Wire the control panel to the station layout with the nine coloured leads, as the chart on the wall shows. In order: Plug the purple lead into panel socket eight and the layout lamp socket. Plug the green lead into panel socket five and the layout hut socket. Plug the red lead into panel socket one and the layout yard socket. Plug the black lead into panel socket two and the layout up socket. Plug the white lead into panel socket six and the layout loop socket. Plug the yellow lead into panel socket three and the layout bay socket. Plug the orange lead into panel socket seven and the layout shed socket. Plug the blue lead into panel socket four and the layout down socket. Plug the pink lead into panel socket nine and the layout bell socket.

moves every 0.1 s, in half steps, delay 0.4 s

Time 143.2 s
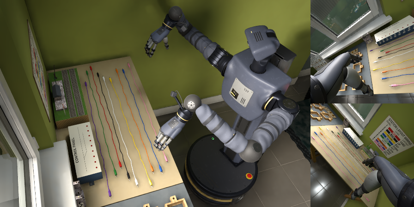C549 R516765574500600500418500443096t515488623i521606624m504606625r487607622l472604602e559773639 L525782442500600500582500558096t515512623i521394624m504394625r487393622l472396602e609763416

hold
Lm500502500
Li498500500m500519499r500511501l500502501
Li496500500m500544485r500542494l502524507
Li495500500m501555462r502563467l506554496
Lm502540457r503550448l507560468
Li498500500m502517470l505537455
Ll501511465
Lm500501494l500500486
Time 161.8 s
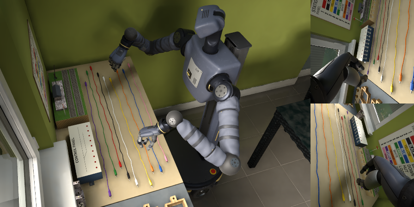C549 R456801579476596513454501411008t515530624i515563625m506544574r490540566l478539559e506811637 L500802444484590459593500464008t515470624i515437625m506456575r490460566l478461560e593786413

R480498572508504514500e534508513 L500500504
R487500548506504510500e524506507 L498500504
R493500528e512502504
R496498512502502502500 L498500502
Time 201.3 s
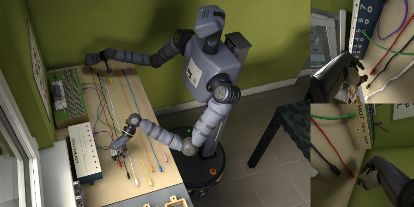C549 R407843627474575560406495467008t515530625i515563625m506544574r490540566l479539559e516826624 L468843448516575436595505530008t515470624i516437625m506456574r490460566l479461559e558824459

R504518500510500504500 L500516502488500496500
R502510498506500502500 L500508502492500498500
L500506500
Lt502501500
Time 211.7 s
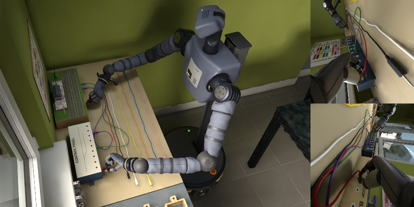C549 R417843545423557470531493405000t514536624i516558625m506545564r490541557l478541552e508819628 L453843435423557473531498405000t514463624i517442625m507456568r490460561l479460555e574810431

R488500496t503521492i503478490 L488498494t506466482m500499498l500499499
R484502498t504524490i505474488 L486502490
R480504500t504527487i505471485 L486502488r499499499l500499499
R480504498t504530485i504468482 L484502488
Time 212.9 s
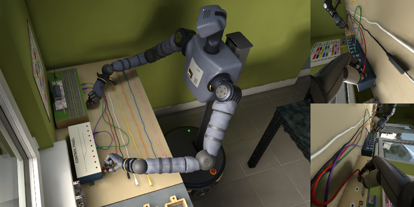C549 R415842545424557470532493406000t516538623i516558625m506545563r490543556l478542551e506818626 L451842435423558474531498405000t515462624i516442625m507455563r490458556l478458551e571810431

R500500500t501511496i502488496 L498500502t501489496i502512496
R500500500t500499500i500501500 L498500502t500501500i500499500
R500498500t500498500i499502500 L498496502t500502500i499498500
R500486502502500496500t500497500i499503500 L500484500502500496500t500502500i499497500
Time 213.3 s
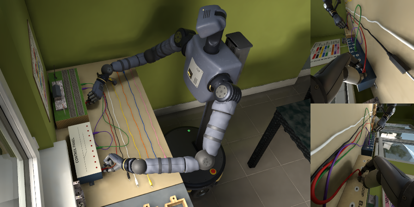C549 R415842545424557470532493406000t516538623i516557625m506545563r490543556l478542551e505818626 L451842435423558474531498405000t515462624i516442625m507455563r490458556l478458551e571810432

R502470504502502492500t500497500i499503500 L502470502504498492500t500503500i499497500
R506452518504508488500t500497500m500500501r500499501l500500501 L508456504506490490500t500505500m500500503r500502503l500501501
R511444532504514486500t500497501m500499505r500498503l501498503 L516448502506482488500m500501506r500502506l501502505
R511452550500522490500m500499504r500499503l501497504 L518458502506474492500m500501504r500500505l500501504
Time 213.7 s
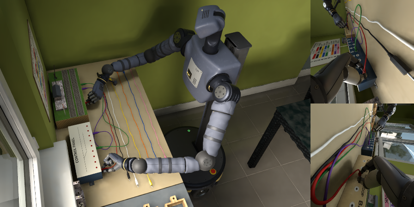C549 R415842545424557470531493405002t516536624i516560626m506545563r490543556l478542551e506818627 L451842435423558473531498405002t515465624i516440626m507455563r490458556l478458551e572810431

R510470564498530496500m500499507r500498506l500499504 L518474502506468498500m500501506r500500503l500501503
R508484570498534498500t500499500r500499505l500500503e539504539 L516488506506464500500m500500505r500500502l500500502
R506488568498536500500m500501504r500500504e543510529 L514488504504464502500m499500505r500500502
R504494564498536500500m500500502r500500502l501500502e540512519 L514492504504464502500r500500502l501500502
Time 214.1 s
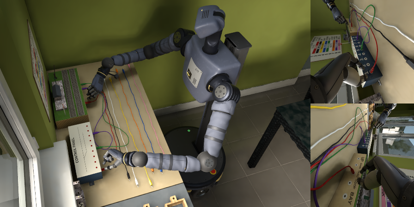C549 R416832550427564477523493403007t515532624i515563626m507544566r490542558l478540553e504814631 L453832435430565469540499408008t515469624i515437626m507456567r490460560l478460554e572806427

R503498560500534498500m500500502r500500502e538516509 L514494500502464502500r500500502
R503502554500534496500m500500502l500500502e532522499 L512496500502464504500m500500501r500500502l500500502
R503504550500534496500m500500502 L512494502502464504500
R501506548500534496500r500500501 L512496502502464504500l500500501
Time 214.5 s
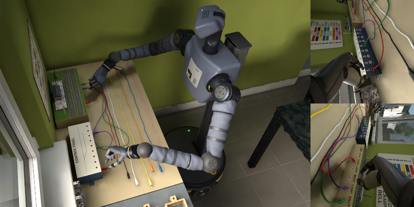C549 R418828566424565495498491400008t515531624i515563626m507544571r490541564l478540557e512814640 L457829435440566454562502422008t515469624i515437626m506456573r490459563l478460557e577807427

R501506548500534494500 L512498502500464502500
R503508544498534492500l501499501 L514500500500464502500
R501508540498534492500 L514498500502464502500
R501510540498534492500 L516502500504464500500
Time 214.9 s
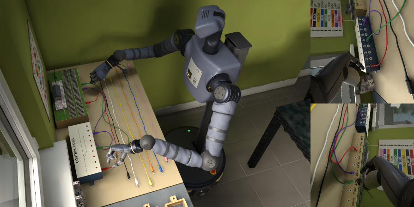C549 R419829580428567516470490405008t515531624i515563626m507543574r490541566l478540559e520819640 L461828435455566440583506444008t515469624i515437626m506456574r490459565l478460559e577817436

R499510538498532492500 L516502498504464500500
R499512536498532492500 L516506498504464500500
R499512536496532492500 L518508500506466500500
R499512534494532492500e503518466 L520510498508468500500
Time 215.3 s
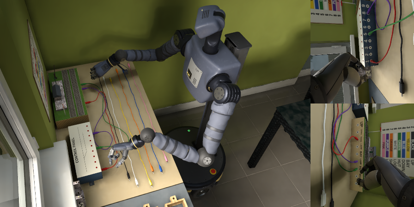C549 R419831590438572532446491416008t515531624i515563626m507543574r490541566l479539560e523824635 L465828434472567431595508469008t515469624i515437626m506456574r490459566l478460559e574823445

R499512534496532492500 L522512495510468498500
R499512534496532492500 L524518493514470498500e488506520
R499512536494532494500 L524522493516470500500
R499512536492534494500 L526522493518470500500
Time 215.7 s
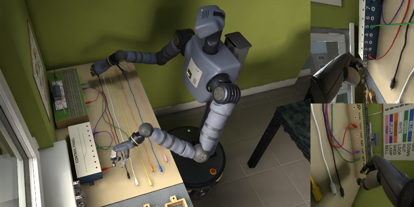C549 R420833597450576541430492429008t515531624i515563626m507543574r490541566l479539560e524826631 L469830434487570429599509491008t515469624i515437626m506456574r490459566l478460559e571826451

R499510536494532494500 L526522493518472500500
R499510530494526494500 L522520495516478500500
R501508524496520496500 L518516496512484500500
R500504516498514498500 L512510498508488500500
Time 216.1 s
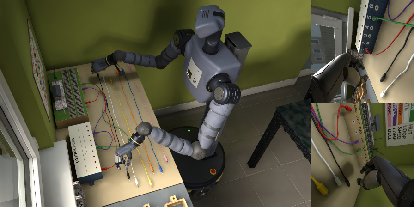C549 R420837606467581548413493452008t515531624i515563626m507543574r490541566l479539560e523830623 L475835432505578438598508518008t515469624i515437626m506456574r490459566l478460559e569829458

R500502508498508500500 L508504498504492500500
R500500504500504500500
L500500500
R500500500500500500500
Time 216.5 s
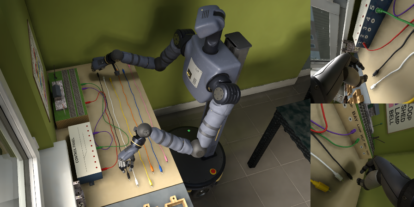C549 R420839611477584549406495466008t515531624i515563626m507543574r490541566l479539560e522830621 L479838432513584447595505531008t515469624i515437626m506456574r490459566l478460559e569830460

hold
hold
hold
hold
R500500498
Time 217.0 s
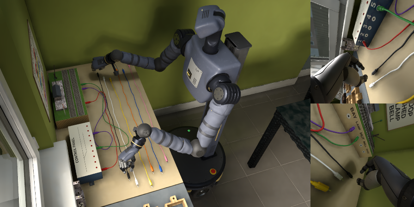C549 R420839612479584550405495468008t515531624i515563626m507543574r490541566l479539560e522830620 L480839432514584448594505533008t515469624i515437626m506456574r490459566l478460559e569830461

hold
hold
R500498500
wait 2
R500510498508500504500 L500510500492500498500
R500520496518502506500 L500520502482500494500
R502530496524502507500 L498530504476500491500
R500532496528502509500 L498534504474500491500
R502536496528502509500 L498536504472500491500
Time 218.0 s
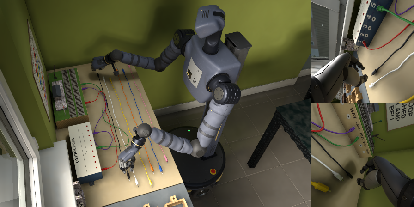C549 R420839612478583551405494468008t515531624i515563626m507543574r490541566l479539560e522830620 L480839432514583446594505533008t515469624i515437626m506456574r490459566l478460559e569830461

R500534494528502509500 L500536502472500491500
R500532496522500507500 L500532502478500493500
R502526496516500506500 L498524502484500494500
R502516498512500504500 L498516502488500496500
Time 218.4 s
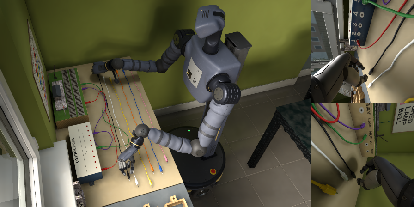C549 R420845612475572565405495469008t515531624i515563626m507543574r490541566l479539560e525832618 L480845432519572433595505532008t515469624i515437626m506456574r490459566l478460559e570831462

R500508500508500504500 L498510502492500498500
R500506500
hold
Lt503501501
